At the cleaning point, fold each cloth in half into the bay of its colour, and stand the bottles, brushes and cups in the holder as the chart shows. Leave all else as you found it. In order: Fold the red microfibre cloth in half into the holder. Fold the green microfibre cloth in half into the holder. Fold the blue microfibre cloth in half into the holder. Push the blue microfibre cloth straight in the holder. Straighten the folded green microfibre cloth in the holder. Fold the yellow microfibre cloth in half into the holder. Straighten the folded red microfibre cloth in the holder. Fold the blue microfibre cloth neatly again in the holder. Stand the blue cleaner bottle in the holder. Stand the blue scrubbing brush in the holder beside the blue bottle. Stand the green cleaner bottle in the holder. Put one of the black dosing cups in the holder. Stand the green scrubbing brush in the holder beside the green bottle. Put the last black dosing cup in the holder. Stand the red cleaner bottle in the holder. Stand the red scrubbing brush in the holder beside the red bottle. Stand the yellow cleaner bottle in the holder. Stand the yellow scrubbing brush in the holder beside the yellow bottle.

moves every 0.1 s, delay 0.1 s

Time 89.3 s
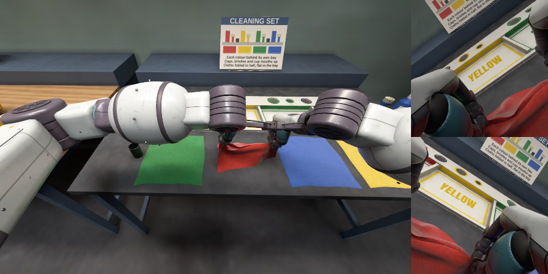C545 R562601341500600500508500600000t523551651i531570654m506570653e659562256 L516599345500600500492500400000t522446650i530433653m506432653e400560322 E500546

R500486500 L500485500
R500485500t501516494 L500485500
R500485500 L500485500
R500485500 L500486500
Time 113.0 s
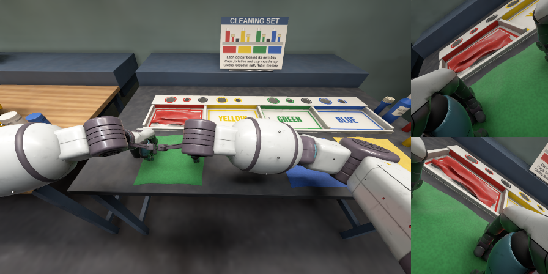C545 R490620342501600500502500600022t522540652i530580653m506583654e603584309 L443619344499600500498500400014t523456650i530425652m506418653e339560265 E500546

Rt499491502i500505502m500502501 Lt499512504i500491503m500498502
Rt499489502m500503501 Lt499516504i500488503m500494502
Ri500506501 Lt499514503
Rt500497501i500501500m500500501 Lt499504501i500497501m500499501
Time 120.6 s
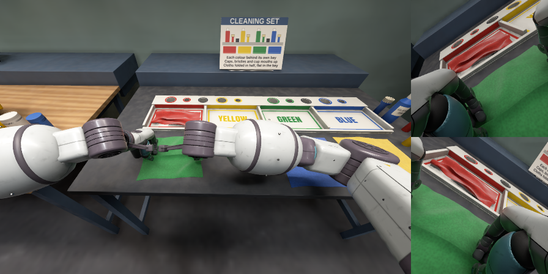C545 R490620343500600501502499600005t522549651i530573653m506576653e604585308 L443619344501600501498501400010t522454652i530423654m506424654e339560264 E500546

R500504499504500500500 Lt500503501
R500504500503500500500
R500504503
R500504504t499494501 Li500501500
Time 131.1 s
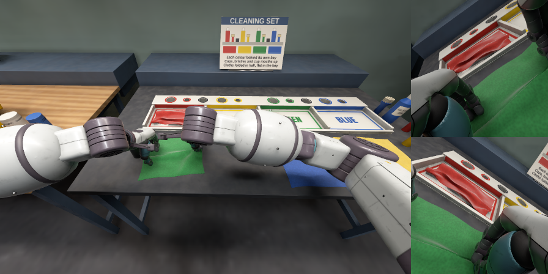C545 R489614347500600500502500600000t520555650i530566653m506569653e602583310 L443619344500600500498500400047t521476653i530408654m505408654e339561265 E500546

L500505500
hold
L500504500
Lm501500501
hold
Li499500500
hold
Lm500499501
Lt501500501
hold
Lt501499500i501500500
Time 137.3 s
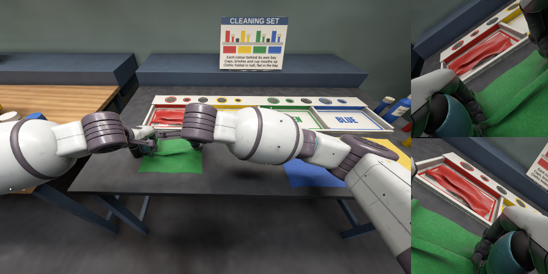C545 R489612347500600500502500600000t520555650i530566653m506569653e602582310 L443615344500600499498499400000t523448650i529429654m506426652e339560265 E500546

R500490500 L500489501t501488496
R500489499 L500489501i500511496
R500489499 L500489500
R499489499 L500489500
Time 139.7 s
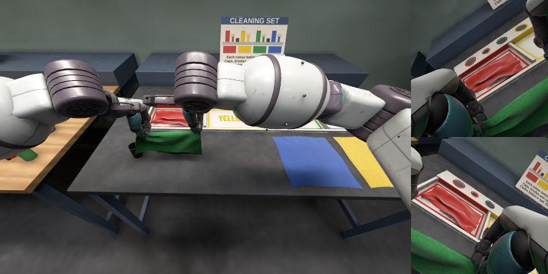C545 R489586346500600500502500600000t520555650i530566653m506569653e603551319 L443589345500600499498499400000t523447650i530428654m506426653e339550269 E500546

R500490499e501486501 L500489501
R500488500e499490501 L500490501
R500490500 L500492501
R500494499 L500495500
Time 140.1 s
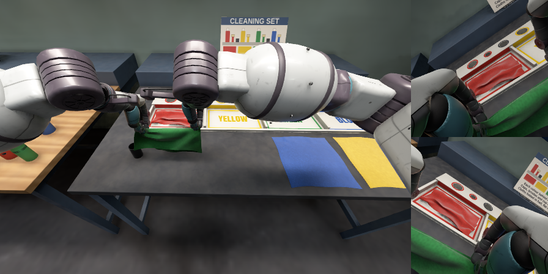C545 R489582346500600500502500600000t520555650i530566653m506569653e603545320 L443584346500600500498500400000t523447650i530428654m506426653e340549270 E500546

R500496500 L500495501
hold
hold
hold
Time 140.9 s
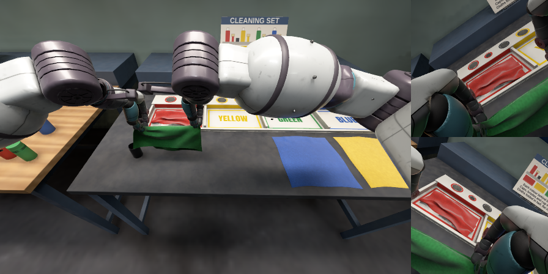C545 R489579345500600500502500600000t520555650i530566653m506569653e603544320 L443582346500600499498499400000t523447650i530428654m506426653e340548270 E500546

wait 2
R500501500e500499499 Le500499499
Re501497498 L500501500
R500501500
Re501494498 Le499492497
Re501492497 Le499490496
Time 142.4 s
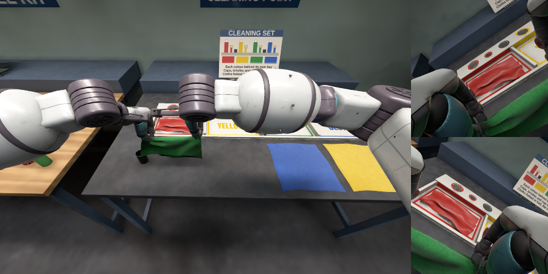C545 R489598350500600500502500600000t520555650i530566653m506569653e605552320 L443601350500600499498499400000t523447650i530428654m506426653e340555271 E500546

R500499500e501485493 Le501484495
Re501486494 L500500500e501485495
Re501488494 Le501487496
R500500500e500491495 L500499500e501489497
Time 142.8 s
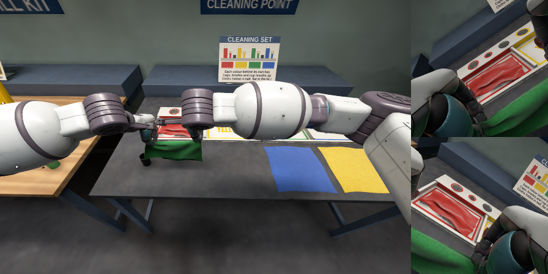C545 R489607353500600500502500600000t520555650i530566653m506569653e605556321 L443610354500600499498499400000t523447650i530428654m506426653e341558273 E500546

Re500492496 L500498500e501492498
R500499500 Le500495498
L500499500
hold
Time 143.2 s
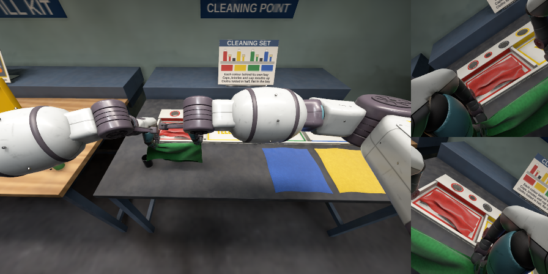C545 R489613355500600500502500600000t520555650i530566653m506569653e605558321 L443615356500600499498499400000t523447650i530428654m506426653e341560274 E500546

hold
hold
B500498500
B500496500
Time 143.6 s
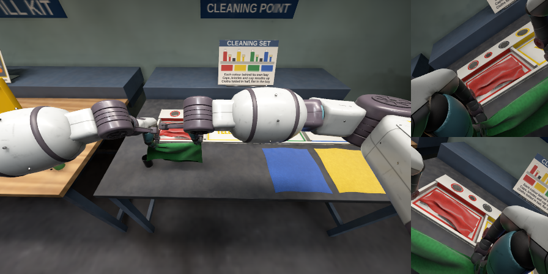C545 R489613355500600500502500600000t520555650i530566653m506569653e605558321 L443615356500600499498499400000t523447650i530428654m506426653e341560274 E500546

B500493500
B500491500
B501488500
B501485500
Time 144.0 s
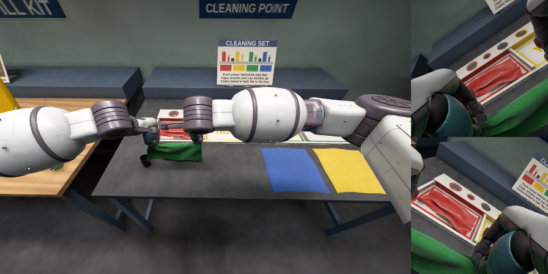C545 R489613355500600500502500600000t520555650i530566653m506569653e605558321 L443615356500600499498499400000t523447650i530428654m506426653e341560274 E500546

B501483500
B500481500
B500479500
B500476500
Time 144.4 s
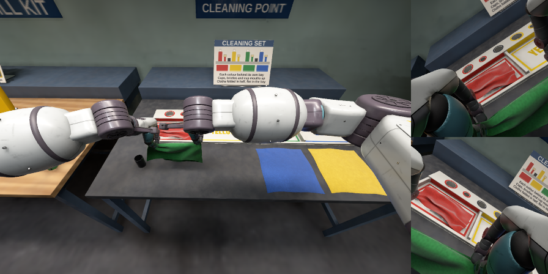C545 R489613355500600500502500600000t520555650i530566653m506569653e604558321 L443615356500600499498499400000t523447650i530428654m506426653e340560273 E500546

B501474500
B501472500
B501470499
B501468499
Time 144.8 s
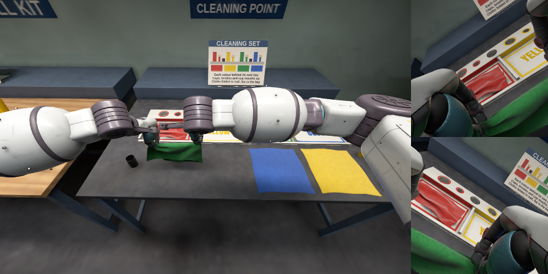C545 R489613355500600500502500600000t520555650i530566653m506569653e604558321 L443615356500600499498499400000t523447650i530428654m506426653e340560274 E500546

B501466500
B501465500
B501463500
B501462500
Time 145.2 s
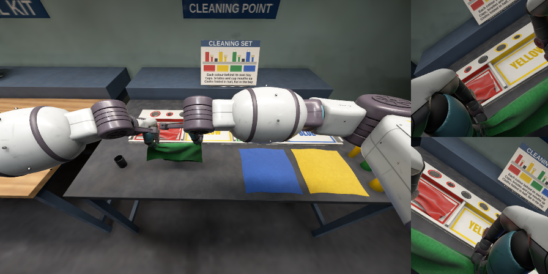C545 R489612355500600500502500600000t520555650i530566653m506569653e605558321 L443615356500600499498499400000t523447650i530428654m506426653e341560274 E500546

B502461500
B502460500
B501459499
B501458500
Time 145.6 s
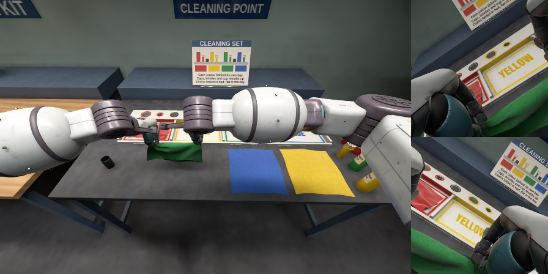C545 R489612355500600500502500600000t520555650i530566653m506569653e603558321 L443615356500600499498499400000t523447650i530428654m506426653e339560274 E500546

B501457500
B501456500
B501456499
B502456499
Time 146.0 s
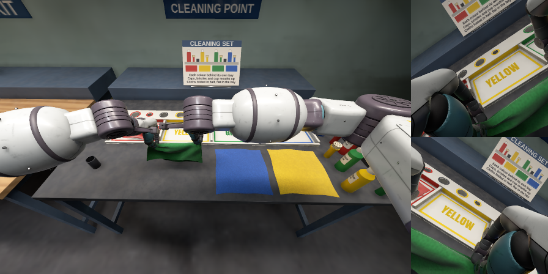C545 R489612355500600500502500600000t520555650i530566653m506569653e603558321 L443615356500600499498499400000t523447650i530428654m506426653e339560274 E500546

B502457500
B501457500
B501457500
B501457500
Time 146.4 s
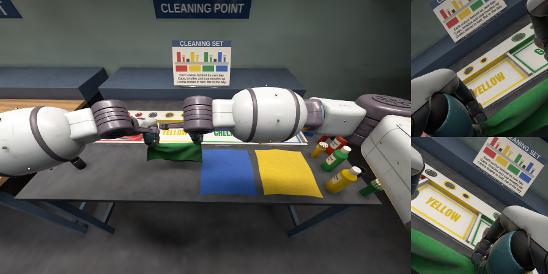C545 R489613355500600500502500600000t520555650i530566653m506569653e603558321 L443615355500600499498499400000t523447650i530428654m506426653e339559273 E500546

B502457500
B501458500
B501459499
B501461500
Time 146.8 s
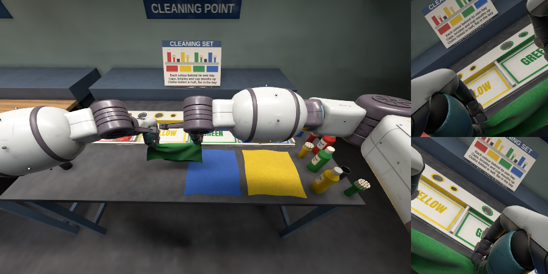C545 R489613355500600500502500600000t520555650i530566653m506569653e603558321 L443615356500600499498499400000t523447650i530428654m506426653e339560274 E500546

B502462500
B501463500
B501464499
B501466500
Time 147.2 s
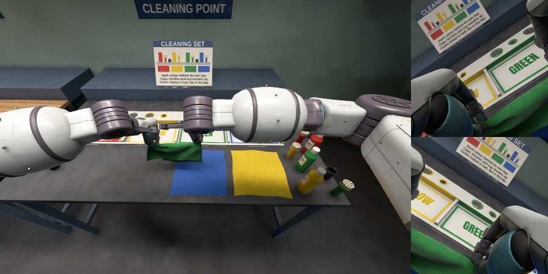C545 R489612355500600500502500600000t520555650i530566653m506569653e605558321 L443615356500600499498499400000t523447650i530428654m506426653e341560274 E500546

B501468500
B501469500
B501471500
B501473500
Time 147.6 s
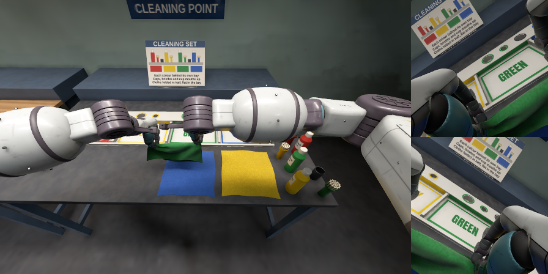C545 R489612355500600500502500600000t520555650i530566653m506569653e604558321 L443615356500600499498499400000t523447650i530428654m506426653e340560274 E500546

B501476500
B501478499
B500480500
B500482500
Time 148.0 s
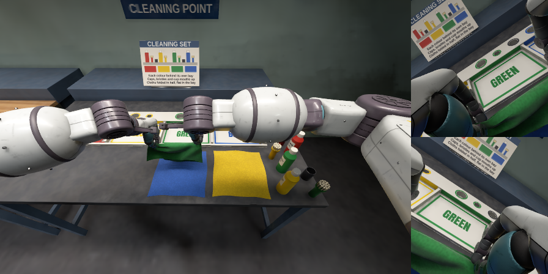C545 R489612355500600500502500600000t520555650i530566653m506569653e604558321 L443615356500600499498499400000t523447650i530428654m506426653e340560274 E500546

B500485500
B501488500
B501490500
B500492500
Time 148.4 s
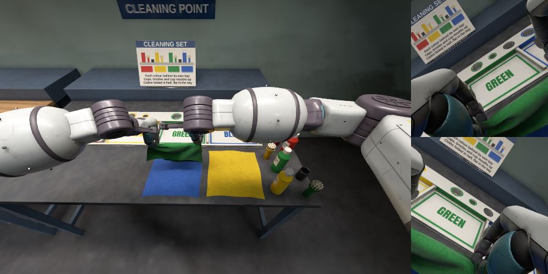C545 R489612355500600500502500600000t520555650i530566653m506569653e604558321 L443615356500600499498499400000t523447650i530428654m506426653e340560274 E500546

B500495500
hold
hold
hold
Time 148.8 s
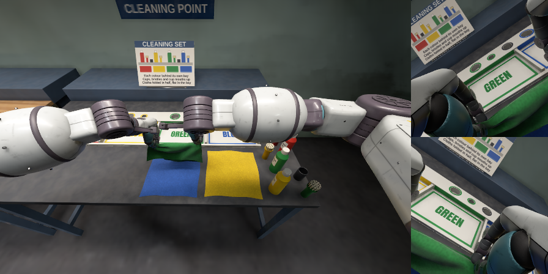C545 R489612355500600500502500600000t520555650i530566653m506569653e605558321 L443615356500600499498499400000t523447650i530428654m506426653e341560274 E500546

hold
hold
hold
hold
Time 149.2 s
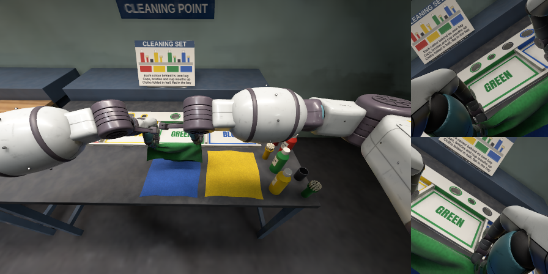C545 R489612355500600500502500600000t520555650i530566653m506569653e605558321 L443615356500600499498499400000t523447650i530428654m506426653e341560274 E500546

hold
hold
hold
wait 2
R500500505 L500500505
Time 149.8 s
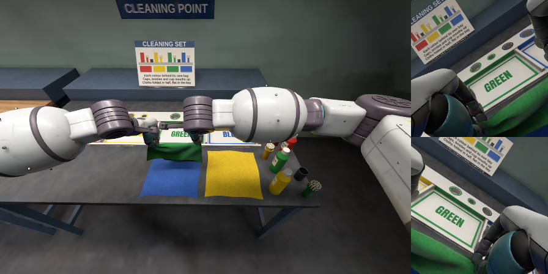C545 R489612355500600500502500600000t520555650i530566653m506569653e605558321 L443615356500600499498499400000t523447650i530428654m506426653e341560274 E500546

R499500511 L499500511
R499500518 L499501519
R498501523 L499501524
R498501526e497497502 L499501526
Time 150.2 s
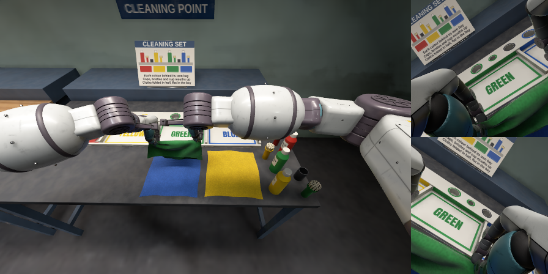C545 R489612360500600500502500600000t520555650i530566653m506569653e605558322 L443615361500600499498499400000t523447650i530428654m506426653e342560275 E500546

R498500526e496496503 L499500526
R499499525e497496502 L498500526
R499500525e496499502 L499500526
R499499526e496498502 L498499526
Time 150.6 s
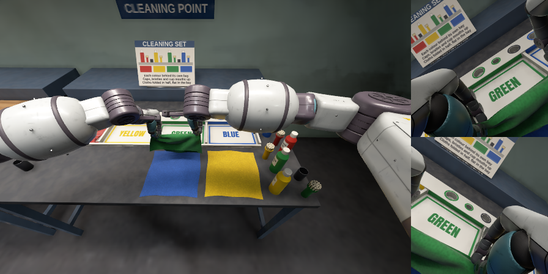C545 R488613371500600500502500600000t520555650i530566653m506569653e603557323 L443616371500600499498499400000t523447650i530428654m506426653e345561280 E500546

R499501526e495499503 L499501526
R499500526 L498501526
R498500526 L498501526
R498500525 L499500526e509499512
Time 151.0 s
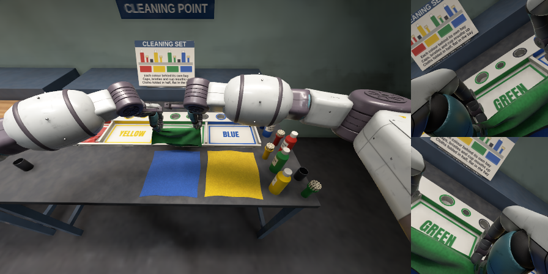C545 R488613381500600500502500600000t520555650i530566653m506569653e600556324 L442616382500600499498499400000t523447650i530428654m506426653e349562285 E500546

R498500525 L499500526
R499500525 L498500526
R499501526 L498501526
R498501526500499500500e492497504 L499500527501499500500
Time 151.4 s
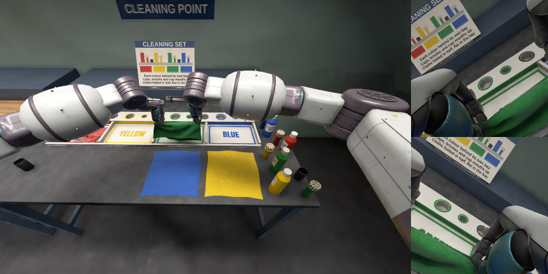C545 R487613392500600500502500600000t520555650i530566653m506569653e597556325 L441616392500600499498499400000t523447650i530428654m506426653e353562290 E500546

R498500526e492496504 L499500526
R499500526e491497504 L499501526
R499500525e491500504 L499501526
R499500525e490499504 L499500526
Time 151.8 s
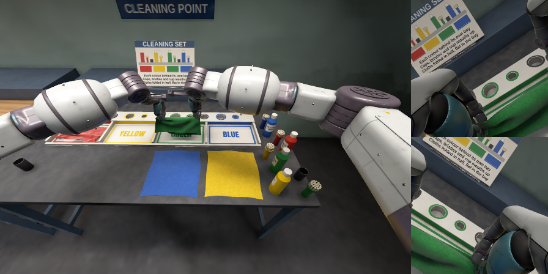C545 R487613402500600499501501600000t520555650i530566653m506569653e593555327 L441616403500600499499499400000t523447650i530428654m506426653e357563296 E500546

R499501525e490500504 L498501526
R498499526e488499504 L498499526
R498500526e488500504 L499501525
R499500526e487499504 L499500526501500500500
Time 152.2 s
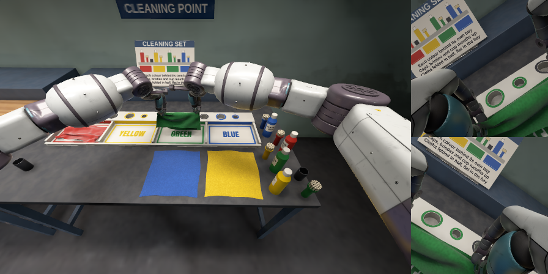C545 R486613412500600499501501600000t520555650i530566653m506569653e589555329 L441616413500600499499499400000t523447650i530428654m506426653e362563301 E500546

R499501525e487500504 L499502526
R499502525e487500503 L499503525
R499505524e487502503 L499505524502500500500
R499507523502500501500e488503503 L499507524
